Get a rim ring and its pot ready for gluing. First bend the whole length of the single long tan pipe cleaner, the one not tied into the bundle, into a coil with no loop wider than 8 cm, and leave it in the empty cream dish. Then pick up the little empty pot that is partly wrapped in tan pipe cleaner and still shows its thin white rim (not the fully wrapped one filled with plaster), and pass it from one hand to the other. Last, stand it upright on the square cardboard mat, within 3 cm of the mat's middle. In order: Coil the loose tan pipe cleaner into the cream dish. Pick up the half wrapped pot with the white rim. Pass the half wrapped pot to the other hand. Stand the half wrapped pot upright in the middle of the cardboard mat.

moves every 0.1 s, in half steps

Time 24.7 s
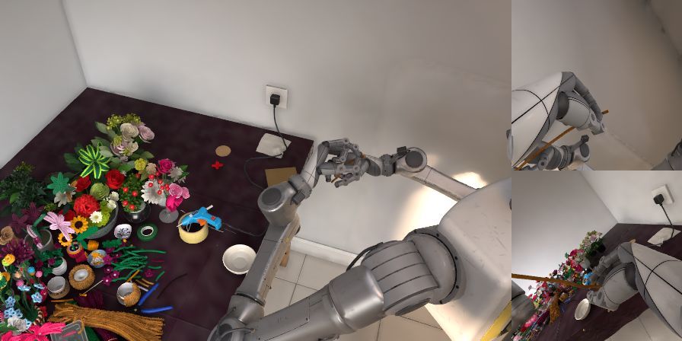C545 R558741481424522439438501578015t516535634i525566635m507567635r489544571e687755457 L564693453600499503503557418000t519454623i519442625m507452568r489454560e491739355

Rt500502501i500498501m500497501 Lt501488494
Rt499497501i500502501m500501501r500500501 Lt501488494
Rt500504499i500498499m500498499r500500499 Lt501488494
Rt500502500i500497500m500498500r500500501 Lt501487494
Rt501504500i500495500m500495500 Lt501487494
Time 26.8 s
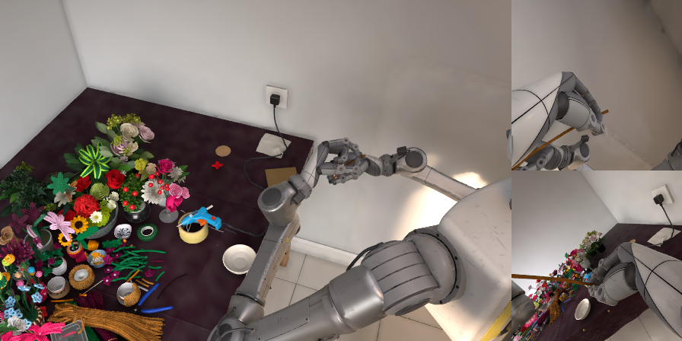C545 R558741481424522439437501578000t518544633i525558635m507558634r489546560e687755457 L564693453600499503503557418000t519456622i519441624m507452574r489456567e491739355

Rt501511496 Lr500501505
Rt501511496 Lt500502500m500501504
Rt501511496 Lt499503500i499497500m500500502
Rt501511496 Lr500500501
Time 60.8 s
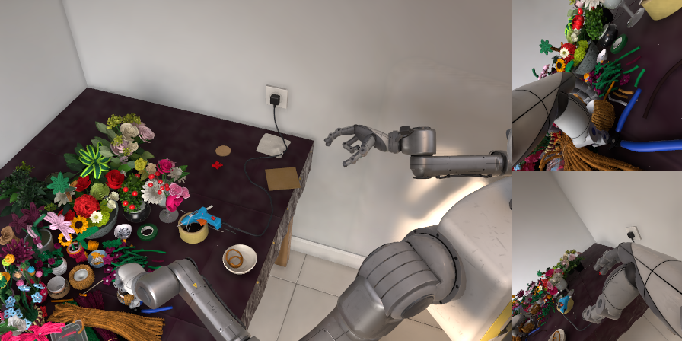C545 R561729498415537463459496591077t511504634i526598636m507598635r489543571e701727482 L414785416464593496552516416053t513484634i526415635m507414635r489454560e513756346

L506450499t501485498
L509430499t501485498
L513416502500502500500t501485498
L526412508500504500500t501485498
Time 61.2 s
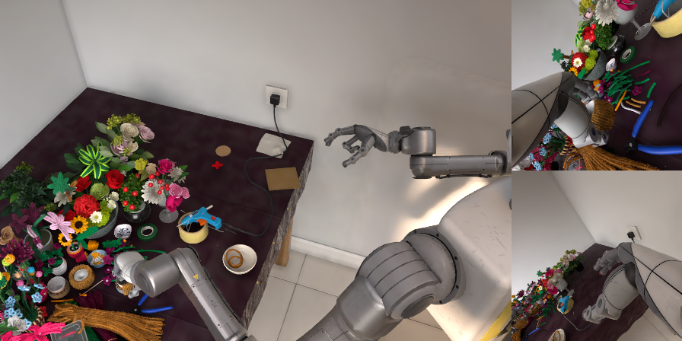C545 R561729498415537463459496591077t511504634i526598636m507598635r489543571e701727482 L416770416464593496551516415053t513484634i526415635m507414635r488453560e510754344

L541418515499508498500t501485498
L560434527499516498500t501485498
L576452538500524500500t501485498e500500500
L587468548500530500500t501485498
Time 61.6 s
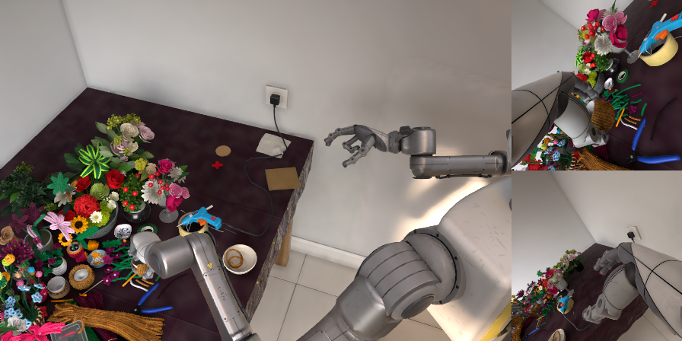C545 R561729498415537463459496591077t511504634i526598636m507598635r489543571e701727482 L430757423463593501539516409053t513484634i526415635m507414635r488453560e508752342

L595478553499532498500t501485498
L596482555501534497500t501485498
L596482555502534499500t501485498
L597482554502534499500t501485498e501504513
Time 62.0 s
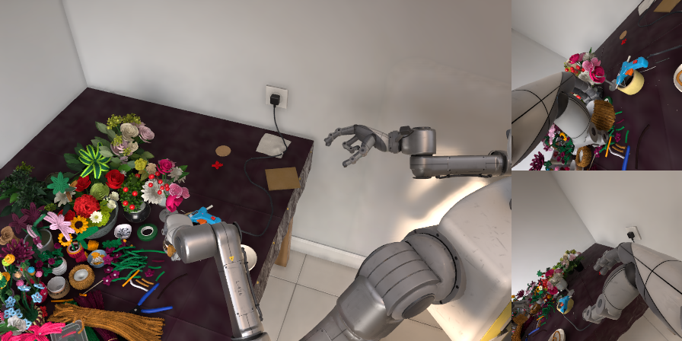C545 R561729498415537463459496591077t511504634i526598636m507598635r489543571e701727482 L450754435464593509516516403053t513484634i526415635m507414635r488453560e509753342

L598482555501534497500t501485498e501502521
L598482555501534497500t501485498e496500524
L597482556501534497500t501485498e493498527
L596482555499534498500e491500531
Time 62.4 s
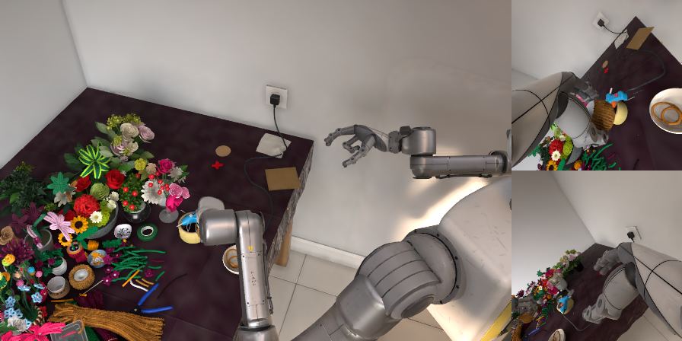C545 R561729498415537463459496591077t511504634i526598636m507598635r489543571e701727482 L470750447468593517493516401053t513484634i526415635m507414635r488453560e509754346

L597480556500534500500e489498537
L598482555502534499500e490498541
L597482556501534497500e491498547
L597482556501536497500e492496553
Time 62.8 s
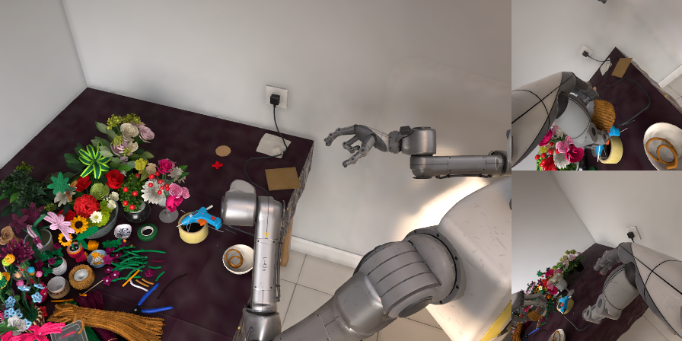C545 R561729498415537463459496591077t511504634i526598636m507598635r489543571e701727482 L490746459473593524469515406053t513484634i526415635m507414635r488453560e507753354

L597480556501536497500e493494558
L596480555501534497500e495494561
L596482555502534499500e498492567
L597482556502534499500e500492570
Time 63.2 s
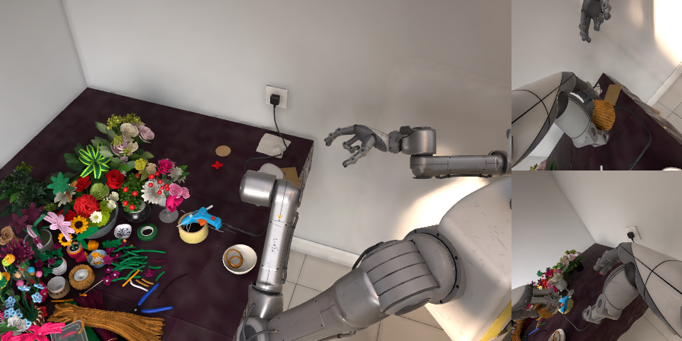C545 R561729498415537463459496591077t511504634i526598636m507598635r489543571e701727482 L511743471480593530446515417053t513484634i526415635m507414635r488453560e506752366

L597480556502534499500e500488574
L597480556501534497500e504486577
L593482554501534497500e510484578
L585484549500530500500
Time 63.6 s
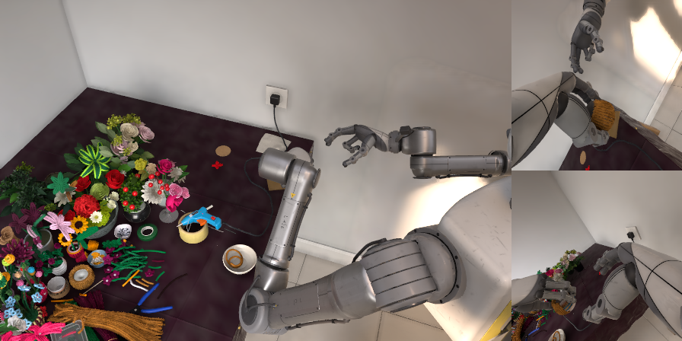C545 R561729498415537463459496591077t511504634i526598636m507598635r489543571e701727482 L531740483488593534428515432053t513484634i526415635m507414635r488453560e507749382

L571486541500526500500
L551488528501518497500
L531492517502510499500
L515496505502506499500
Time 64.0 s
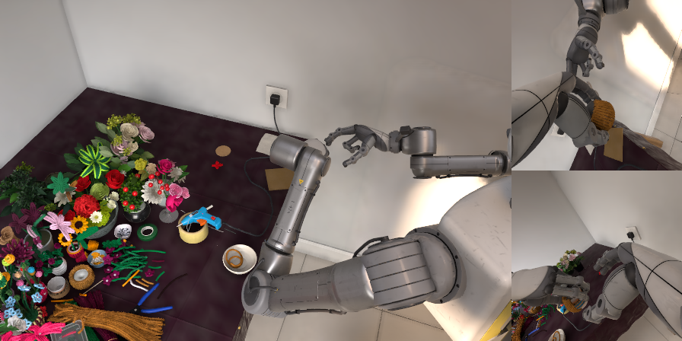C545 R561729499415537463459496591077t511504634i526598636m507598635r489543571e701727482 L540738489492593535421515441053t513484634i526415635m507414635r488453560e508747392

L504496500
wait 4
L499498498
hold
hold
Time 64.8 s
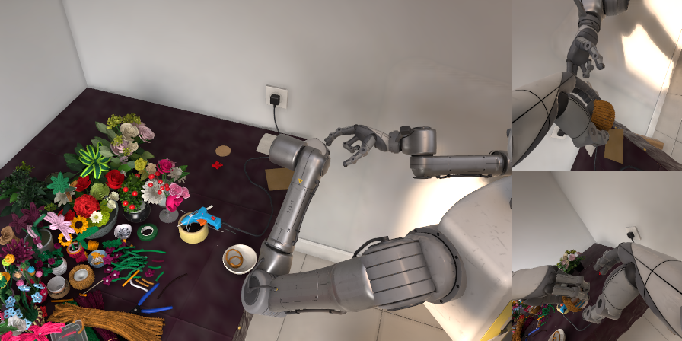C545 R561729498415537463459496591077t511504634i526598636m507598635r489543571e701727482 L540738489493593535421516441053t513484634i526415635m507414635r488453560e508747392

hold
R488504491
R473512486
R457520479
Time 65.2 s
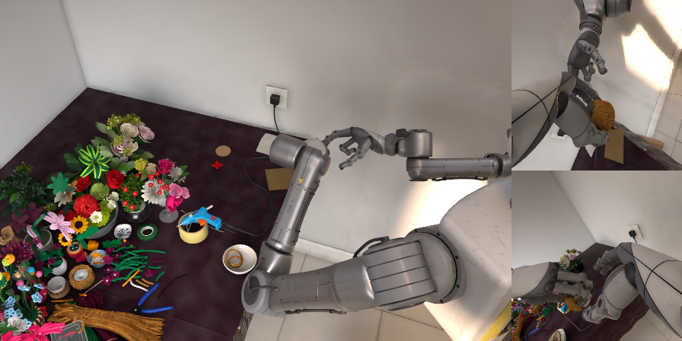C545 R557731497415537463459496591077t511504634i526598636m507598635r489543571e698729482 L540738489492593535421516441053t513484634i526415635m507414635r488453560e508747392

R448524475i500499500m500499500
R451522476t500502500m500498500
R459518478500502500500t500507500i500497500m500496500r500501498
R465514481t500501500i500498500m500498500r500500501
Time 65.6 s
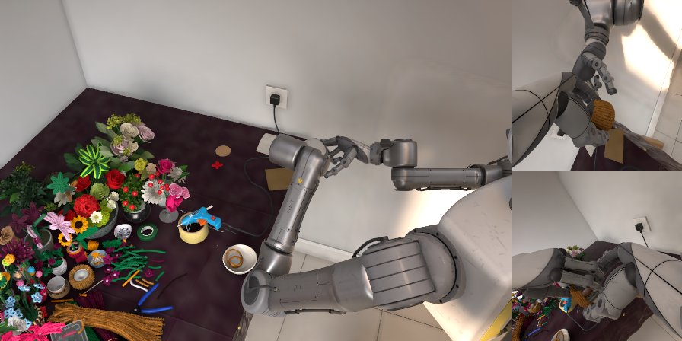C545 R547736492415537463459496591071t512508634i526596636m507595635r489544570e687737479 L540738489492593535421516441053t513484634i526415635m507414635r488453560e508746392

R470510485t500502500m500498500r500500501e466514494
R480508491t500506500i500496500m500495500r500500499e477506500
R489502493t500502500i500498500m500497500r500500501
Rt500502500i500496500m500497500r500500501
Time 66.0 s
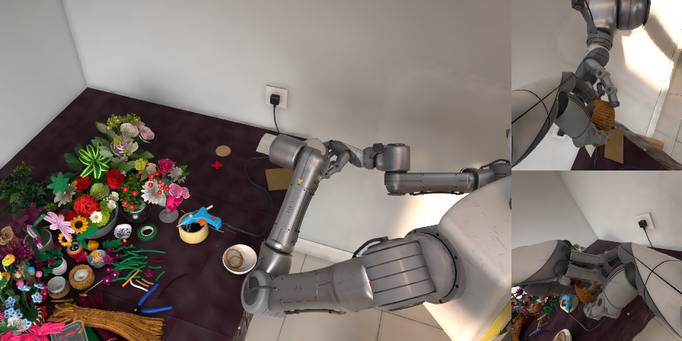C545 R543738491415537464459496591065t512511634i526593636m507591635r489543571e682740478 L540738489493593535421516441053t513484634i526415635m507414635r488453560e508747392

R501498497t500504500m500497500r500500501
Rt500499500i500499500m500499500
Rt500502500i500497500m500496500
Rt501503500i500495500m500495500
Rm500495500
Rt500499500i500499500m500499500
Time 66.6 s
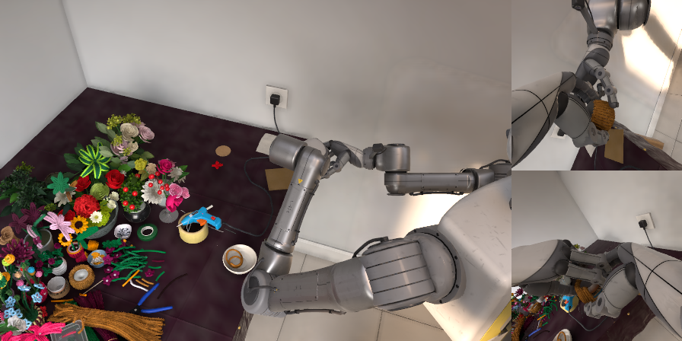C545 R543738491415537464459496591058t512513634i526587636m507587636r489544572e682740478 L540738489493593535421516441053t513484634i526415635m507414635r488453560e508747392

Rt500505499i500499499m500497499r500500499
Rt501511499i500496500m500495499r500500497
Rt501515498i499494499m500493498r500500497
Rt500513499i499495500r500500497
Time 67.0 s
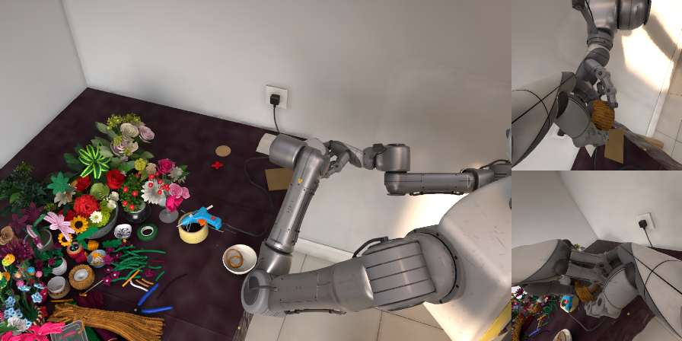C545 R543738491415537464459496591054t513515634i526585635m507587635r489544569e682740478 L540738489493593535421516441053t513484634i526415635m507414635r488453560e508747392

Rt501515498i499493499m500490498r500500497
Rt501515498r500500497
Rt501515498r500500497
Rt500515498i500496500r500501497
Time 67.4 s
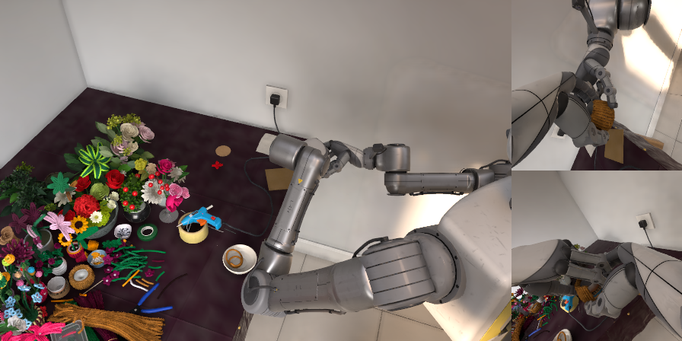C545 R543738491415537464459496591053t513516634i526583635m506586635r489544565e682740478 L540738489493593535421516441053t513484634i526415635m507414635r488453560e508747392

Rt500515498r500501497
Rt500515498r500501497
Rt500515498
Rt500515498r500501498
Rt500515498
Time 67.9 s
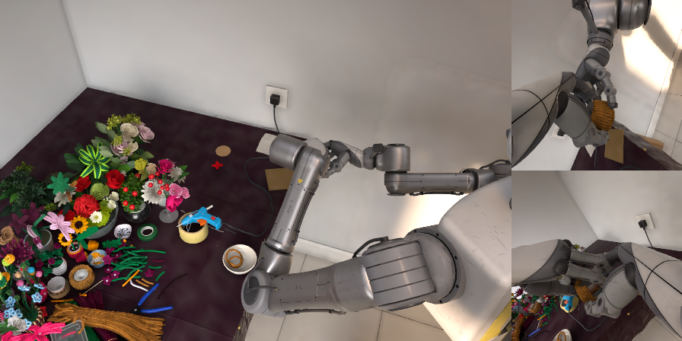C545 R543738491415537464459496591053t513516634i526583635m506586635r489546560e682740478 L540738489493593535421516441053t513484634i526415635m507414635r488453560e508747392

Rt500515498r500501499
Rt500515498 Li498508499
Rt500515498
Rt500515498 Lt502489499i499506499m500505499
Rt500515498 Lt501496500i500502500m500502500
Rt500515498 Lt500501500i501500500m500499500
Rt500514498 L501496497i501499500
Rt500514498 L501492495
Rt500514498 L502480492
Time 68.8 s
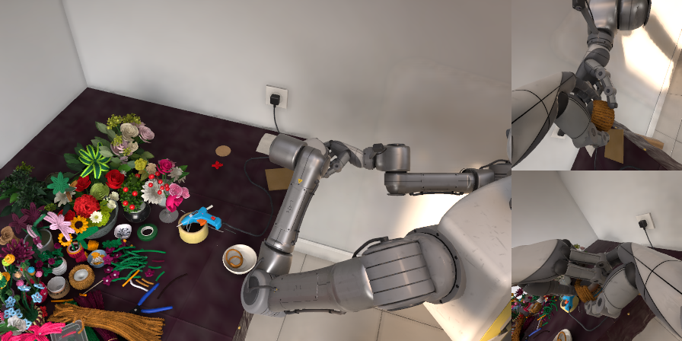C545 R543738491415537464459496591052t513516634i526583635m507586635r489546560e682740478 L540737489493593535421516441057t513486634i526413635m507412636r488453560e508746392

Rt500514498 L503464486t500502500i500498500m500498500
R500500500t500514498i499496499 L504450479t499505500i499494500m500495500r500501502e491486517
R499502503t499514498 L501444474t500501500i499498500m500498500r500501505
R495512515t499514498 L487448466t500503500i500497500m500497500r500501506
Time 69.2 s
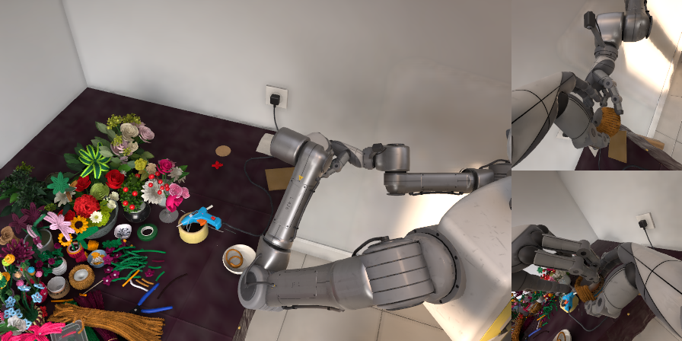C545 R543738491415537464459496591052t513516634i526583635m507586635r489546560e682740478 L541728485492593536421516441064t512490634i526409635m507409636r489454562e506744395

R490524529501502502500t499514499 L469456456t499505500i500495500m500495500r500501506
R480542552501504502500t499514499 L446468444498498501500r501501505
R474556569503504501500t499514498i499496500 L426476435r501502504e460488445
R472562577504506502500t499514498 L415480432498498501500r500502503e461488435
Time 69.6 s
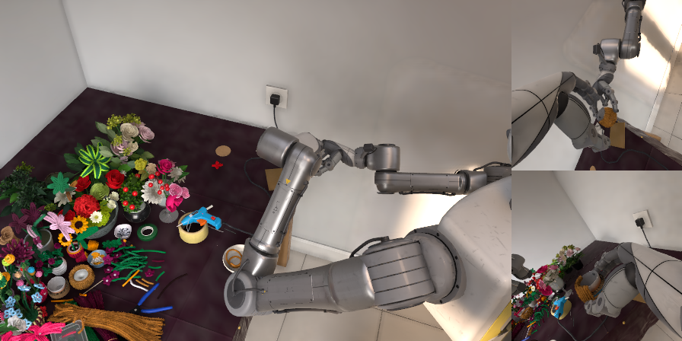C545 R539747502414537465461495592052t513516634i526583635m507586635r489546560e677741477 L530721474491593535421515441073t511494634i526404636m507404636r489456570e498740387

R471564580503512501500t499514498 L418482433m500499500r500501502e463486434
R471564580502520499500t499514498 L430484442e468486442
R472564577501528497500t499514498 L446486453e476488456
R472562575500536496500t499514498 L469492472
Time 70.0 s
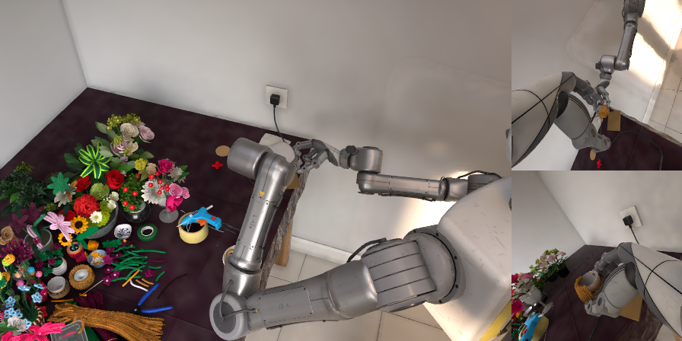C545 R532761520410537476472494596052t513516634i526583635m506586635r489546560e664747471 L515717462491593536421515440074t511495634i526404635m507404636r489457571e491738375

R475558567500540496500t499514498 L486496488499498503500
R482544548498532497500t499514498
R489530528498522497500t499514498
R497512514t499514498
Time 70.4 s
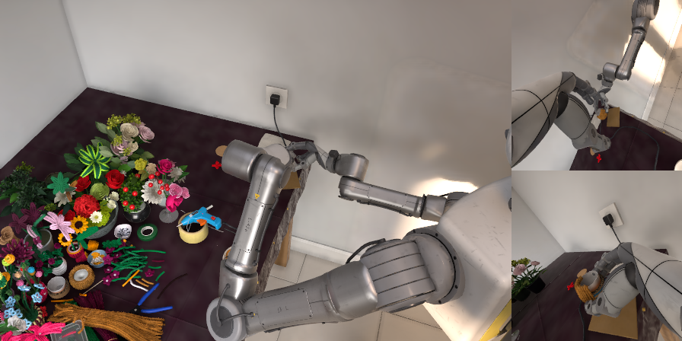C545 R527771531408540495492496600052t513516634i526583635m506586635r489546560e647753458 L512717461490593535422514440074t511495634i526404635m507404636r489457571e491737373

R500502504500506500500t499514498
Rt498514498
Rt498514498
Rt498514498
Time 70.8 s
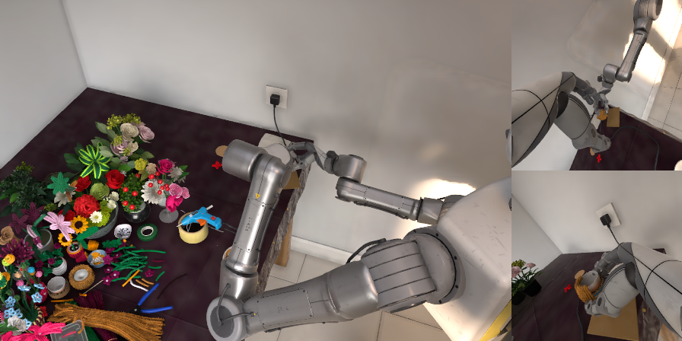C545 R527771532408540497495496600052t513516634i526583635m506586635r489546560e645754456 L512717461490593535422514440074t511495634i526404635m507404636r489457571e491737373

Rt498514498
Rt498514498 L504498500
R504496500t498514498 L506498499
Rt498513498
Rt498513498 L504498500
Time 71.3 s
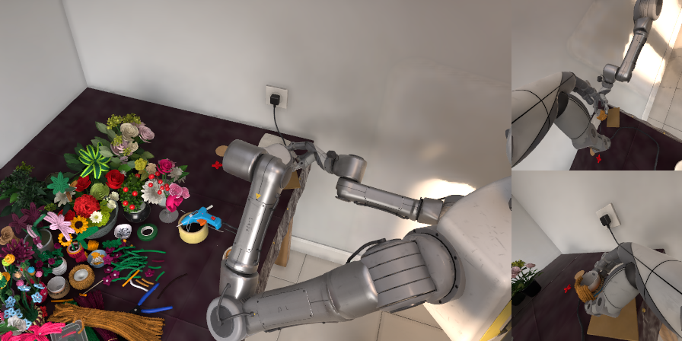C545 R527771532408540497495496600052t513516634i526583635m506586635r489546560e645754456 L513717461490593535422514440074t511495634i526404635m507404636r489457571e491737373

Rt498514498
Rt498514498
R502504499t498514498
R503514498t498514498m501490498
R503528498t498514498
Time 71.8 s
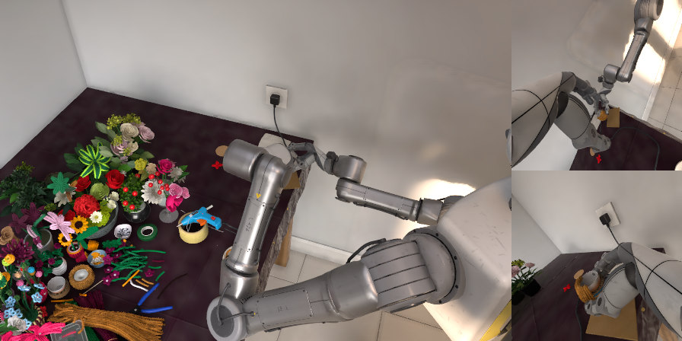C545 R527773532408540497495496600052t513516634i526583635m507586635r489546560e644754455 L513717461490593535422514440074t511495634i526404635m507404636r489457571e491737373

R502542499t498514498
R502544499t498514498
R503534498t498514498
R503518498t498514498
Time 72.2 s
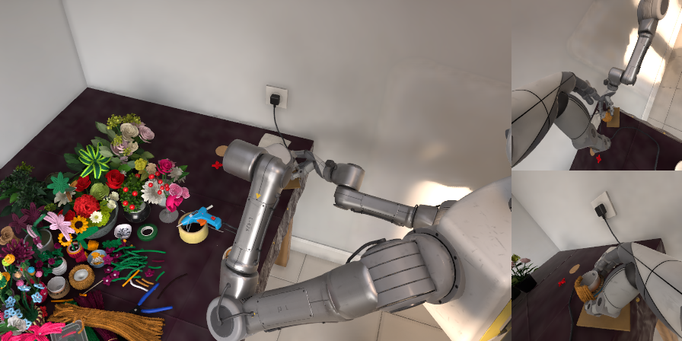C545 R527782532408540497495496600052t513516634i526583635m507586635r489546560e640755451 L513717461490593535422514440074t511495634i526404635m507404636r489457571e491737373

R502506499t497514498
Rt497514498
Rt497514498
Rt497514498
R503500498t497514498
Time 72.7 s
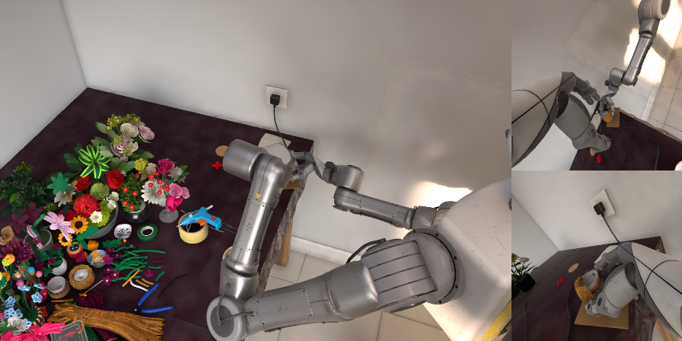C545 R527783532408540497495496600052t513516634i526583635m507586635r489546560e639755450 L513717461490593535422514440074t511495634i526404635m507404636r489457571e491737373

R503504498t497514498
R503508498t497514498
R502508499t497514498
R502508499t497514498
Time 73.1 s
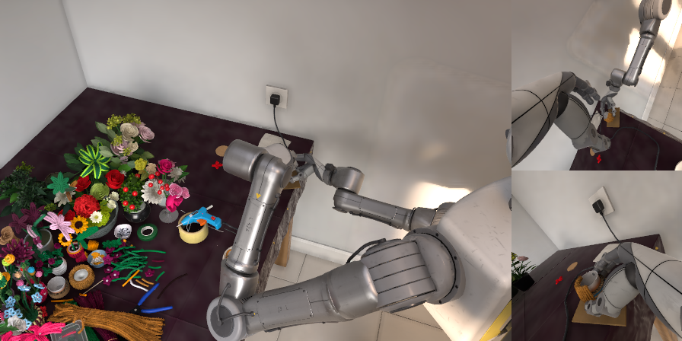C545 R527785532408540497495496600052t513516634i526583635m507586635r489546560e638755450 L513717461490593535422514440074t511495634i526404635m507404636r489457571e491737373

R502506499t497514498
R503508498t497514498
R503508498t497514498
R502498499t497514498
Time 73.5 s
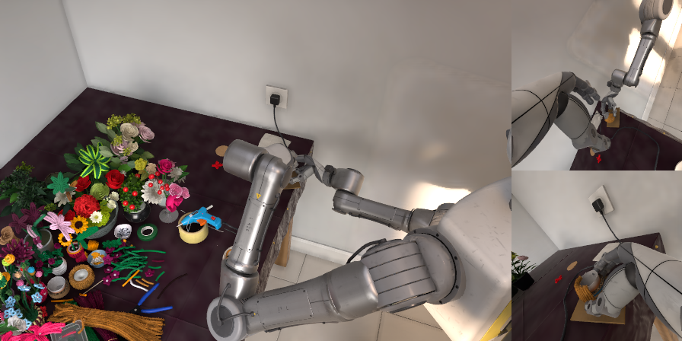C545 R527786532408540497495495600052t513516634i526583635m508586635r489546560e637755449 L513717461490593535422514440074t511495634i526404635m507404636r489457571e491737373

R503496501t497513498
Rt497514498
Rt497514498
Rt497514498
Rt497514498
Rt497514498
Rt497514498
Rt497514498
Rt497514498
Rt498513498
Rt499506499i499498499m500496499
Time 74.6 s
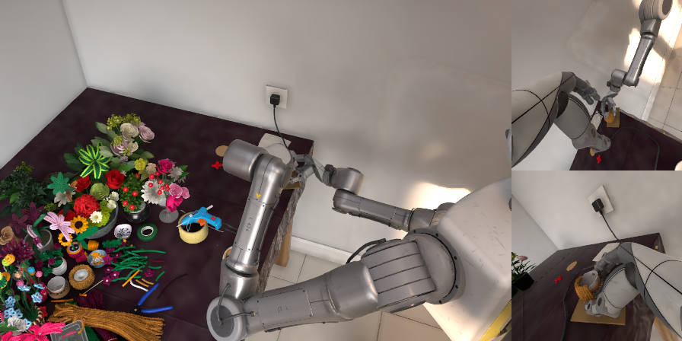C545 R527786532408540497495496600052t513516634i526583635m507586635r489546560e637755449 L513717461490593535422514440074t511495634i526404635m507404636r489457571e491737373

Rt500499500i500501500m500500501
Rm500501500
hold
Ri500501500
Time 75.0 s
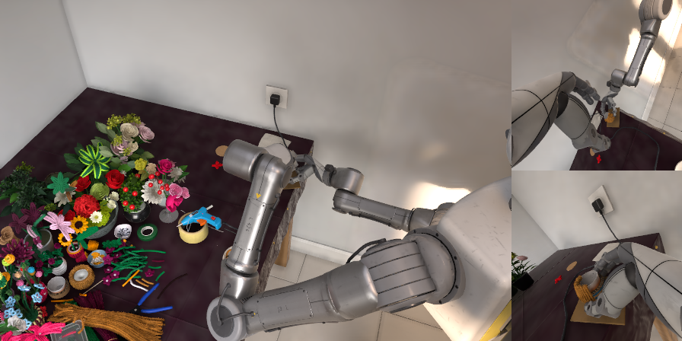C545 R527786532408540497495496600055t513514634i526584635m507588635r489546560e637755449 L513717461490593535422514440074t511495634i526404635m507404636r489457571e491737373

Rt500499500m500501500
Rt499495500i500506500m500505500r500500501
Ri499508500m500506500r500498505
Rt500497500i499508500m500503500r500499506
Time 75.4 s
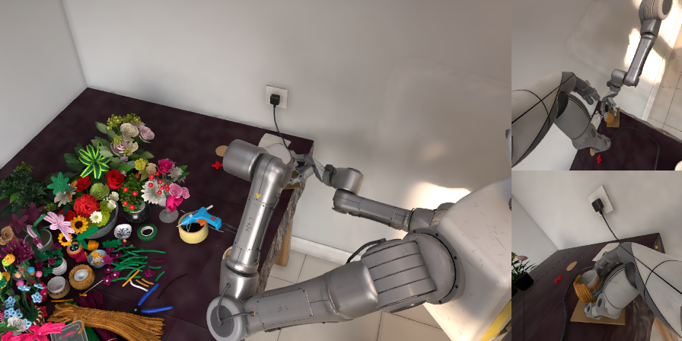C545 R527786532408540497495496600064t512511634i526590635m507592635r489545562e637755449 L513717461490593535422514440074t511495634i526404635m507404636r489457571e491737373

Rt500501500i499502500m500499500r500499506
R506496499t500497500i500502500m499502500r500499506
R511492498t500499500i500499500m499500500
R523486500t499496500i500503500m500503500r500499503
